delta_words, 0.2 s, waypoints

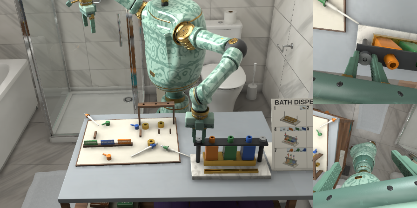R -369 612 1765, 0 100 0, -47 0 88, 110. L 144 890 1149, -1 100 0, 100 1 -10, 25. Base. Camera 1032, -2 53 85, 100 3 0

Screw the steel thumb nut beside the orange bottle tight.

R left 1 away 1 L left 1 away 1 cw 1 open 12 B500500500
